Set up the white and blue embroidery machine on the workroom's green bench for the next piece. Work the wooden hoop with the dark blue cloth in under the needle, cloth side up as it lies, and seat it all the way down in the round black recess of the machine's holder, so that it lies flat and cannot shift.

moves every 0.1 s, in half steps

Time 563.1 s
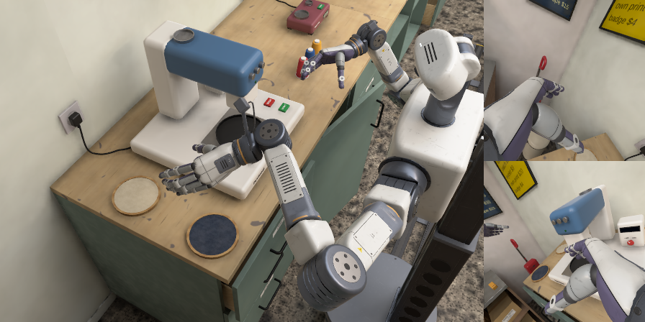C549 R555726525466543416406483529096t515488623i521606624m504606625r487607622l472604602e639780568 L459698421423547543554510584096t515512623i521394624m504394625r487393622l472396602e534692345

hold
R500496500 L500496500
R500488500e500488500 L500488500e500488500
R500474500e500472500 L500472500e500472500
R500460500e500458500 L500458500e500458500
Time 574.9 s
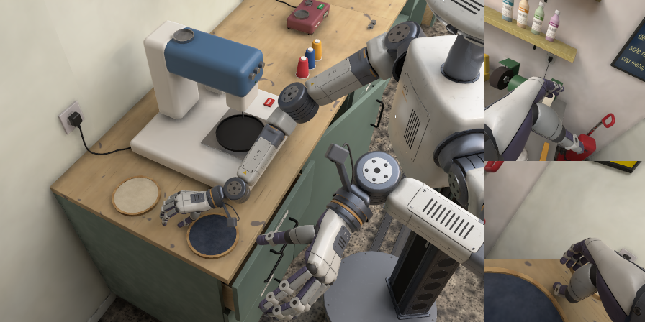C549 R438792442439579490423438486037t515522624i521574625m504574625r488574622l473577610e535733507 L504658331412547492496510599096t515512623i521394624m504394625r487393622l472396602e610652311

hold
Rt500496501
Rt500494501
hold
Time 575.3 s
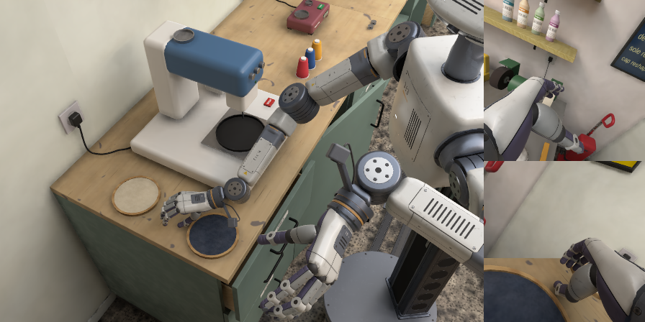C549 R439792442439579490422438486035t515524623i521574625m504574625r488574622l473577610e535733507 L504658331412547492496510599096t515512623i521394624m504394625r487393622l472396602e610652311

Rt501492501
R499512502t501491502
R499514502
R499516502t501490502
Rt501488501
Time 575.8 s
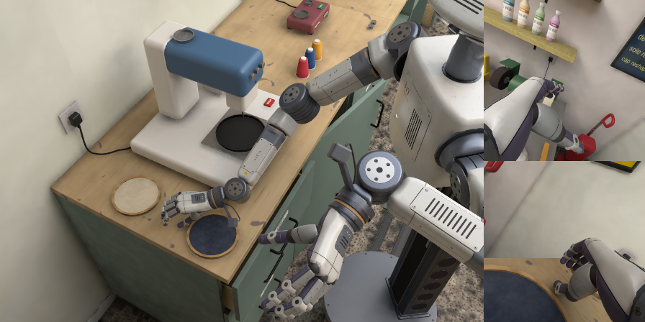C549 R439792442439579490423438486034t515525624i521574625m504574625r488574622l473577610e535734507 L505657331412547492496510599096t515512623i521394624m504394625r487393622l472396602e610652311

hold
Rt501486501
Rt501485502
R500512500t501484502
R503504499t501483502
R513502498
R529504494t501483501
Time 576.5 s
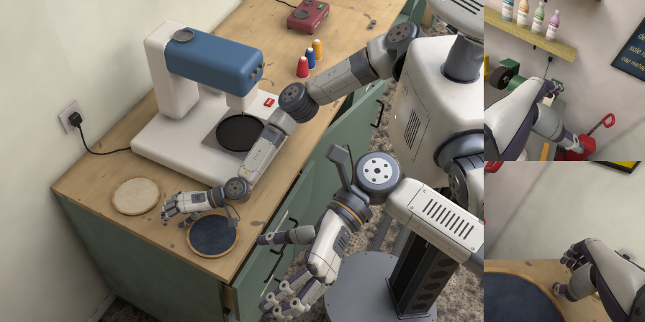C549 R439791441439579490423438486038t515521625i521574625m504574625r488574622l473577610e535733508 L504658331412547492496510599096t515512623i521394624m504394625r487393622l472396602e610652311

R545508489t501484500e506506522
R556508483e508508518
R557508482
R558510480
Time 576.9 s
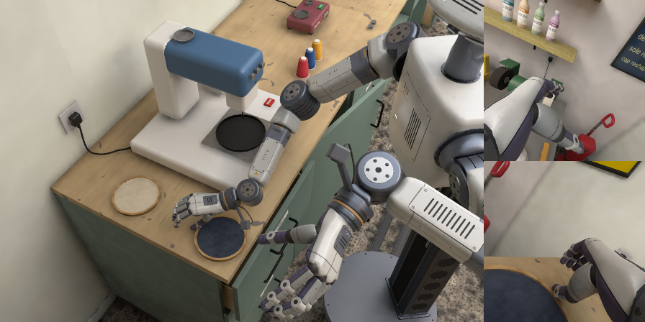C549 R449791439439578490423438487041t515518625i521574625m504574625r488574622l473577610e537735511 L505657331412547492496510599096t515512623i521394624m504394625r487393622l472396602e610652311

R558512480
R558512480
R554510482
R543510485t501488500
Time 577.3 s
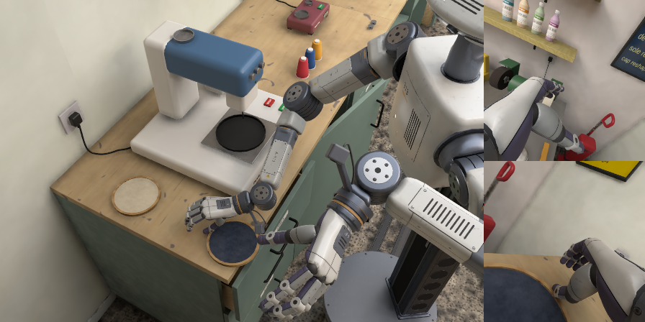C549 R459791435439578490423438487041t515518624i521574625m504574625r488574622l473577610e539738514 L504658331412547492496510599096t515512623i521394624m504394625r487393622l472396602e610652311

R529506489
R513498494t501489501
R508482498e493490512
R512462500499498502500t501492501e490484522
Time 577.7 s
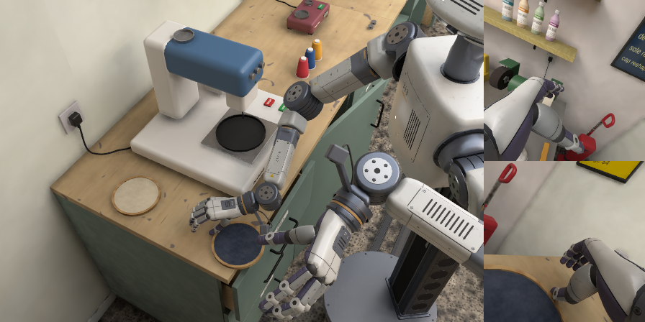C549 R461790434439579490423438486047t515512625i521574625m504574625r488574622l473577610e540738515 L504658331412547492496510599096t515512623i521394624m504394625r487393622l472396602e610652311

R535458499498496508500t500504499i500499500r500499500l500499500e499492530
R570474499497494517500t500523496i500492499m500496499e521512533
R602496494494492522500t499501499i500498500m500498500r500499500l500498500e537530528
R617504493494492527500t500504500e544538523
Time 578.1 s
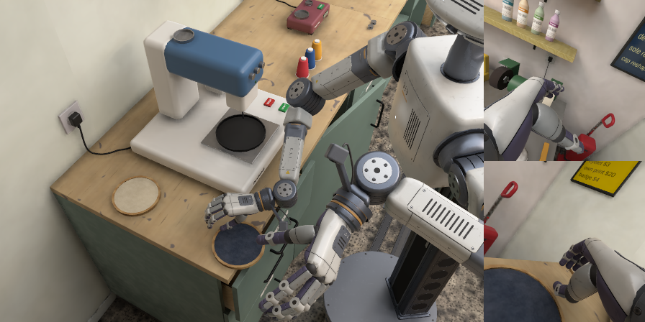C549 R472784433433573486429431485033t515523623i521569625m504572625r488574622l473576610e542739520 L504658331412547492496510599096t515512623i521394624m504394625r487393622l472396602e610652311

R618506491493492528500t500504500i500499500m500499500r500499500l500498500e543538518
R618508491493492528500t500504500i500501500m500500501e544538511
R616508490494490527500t500503500i500498500m500499500r500498500l500498500e543536506
R616508490494490527500t500508498i500495499m500496499e543534502
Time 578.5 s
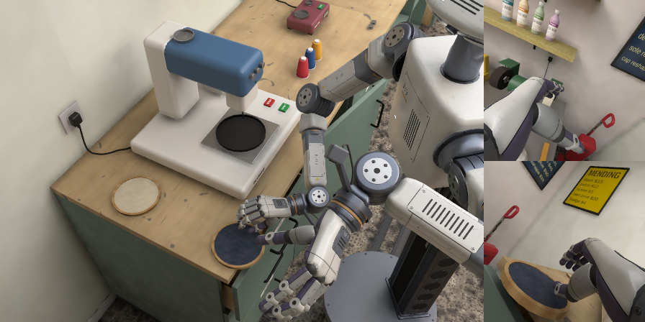C549 R497785431421557478445418484033t515523624i521570625m504571625r488572622l472574610e551746523 L504658331412547492496510599096t515512623i521394624m504394625r487393622l472396602e610652311

R606514492493492528500t500502500i500500501m500499500e542532492
R592526493490494529500t500507499i500498500m500498500e540534479
R563542495491496532500t500496502i500503501m500501501
R536558498490498533500t500496501
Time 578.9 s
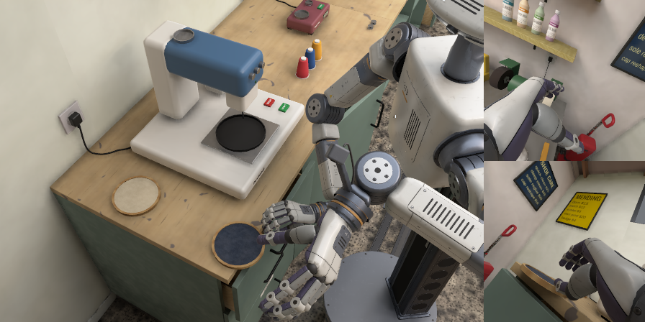C549 R512789430412539473463408488028t515527624i521569625m504570625r488571622l472573610e558753520 L504658331412547492496510599096t515512623i521394624m504394625r487393622l472396602e610652311

R514558499490498529500
R503546499493498521500
R500526500496500511500
R500512500
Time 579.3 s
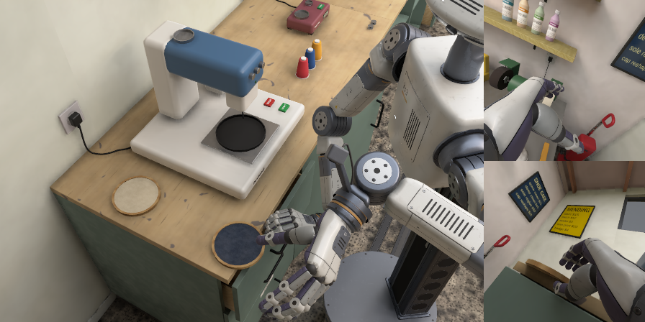C549 R513797430408526470475403492032t515523624i521570626m504570625r488571622l472573610e563757511 L504658331412547492496510599096t515512623i521394624m504394625r487393622l472396602e610652311

hold
hold
hold
R493500496r500499500
R486500492t500501500i500499500m500499500r500497500l500497500
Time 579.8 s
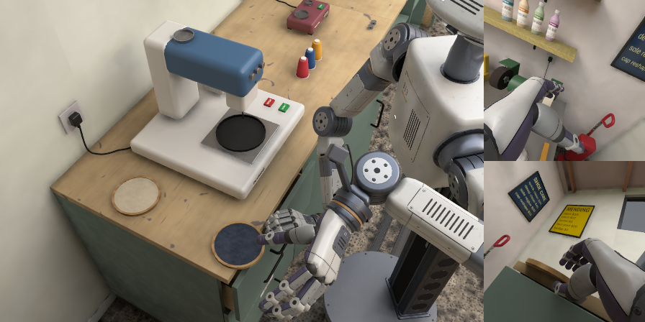C549 R513797430408526471475404492032t515523624i521570626m504570625r488571622l472573610e563757510 L504658331412547492496510599096t515512623i521394624m504394625r487393622l472396602e610652311

R474500485t500506499i500496499m500498499
R464502482t500505500i500494500m500495500r500495500l500496500
R458502481t500504500i500495500m500495500r500495500l500495500
R461502484t500503500i500496500m500496500r500495500l500495500
